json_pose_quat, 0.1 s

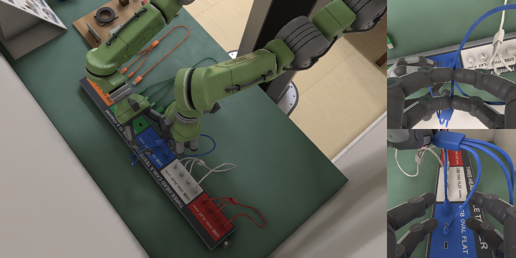R 618 -35 75, 21 88 -43, 97 -23 0, 36, tips 18 -26 147, 18 26 146, -18 26 147, -18 -26 147. L 592 12 142, 13 -7 -99, 47 88 0, 0, tips 18 8 131, 18 -5 131, -18 -7 132, -18 7 132. Base. Camera 829 185 980, -32 -17 -93, -61 79 6
{"right": {"position": [0.618, -0.035, 0.075], "rotation": [0.330, -0.664, -0.526, -0.417], "gripper": 0.036, "thumb": [0.018, -0.026, 0.147], "index": [0.018, 0.026, 0.146], "middle": [-0.018, 0.026, 0.147], "ring": [-0.018, -0.026, 0.147]}, "left": {"position": [0.592, 0.012, 0.142], "rotation": [0.073, 0.242, 0.967, -0.019], "gripper": 0.000, "thumb": [0.018, 0.008, 0.131], "index": [0.018, -0.005, 0.131], "middle": [-0.018, -0.007, 0.132], "ring": [-0.018, 0.007, 0.132]}, "base": [0.000, 0.000, 0.000]}

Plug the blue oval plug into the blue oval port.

{"right": {"position": [0.617, -0.048, 0.080], "rotation": [0.331, -0.662, -0.525, -0.419], "middle": [-0.018, 0.027, 0.146]}, "left": {"position": [0.585, 0.013, 0.143], "rotation": [0.073, 0.217, 0.973, -0.017], "thumb": [0.018, 0.001, 0.126], "index": [0.018, 0.006, 0.124], "middle": [-0.018, 0.004, 0.124], "ring": [-0.018, -0.005, 0.125]}}
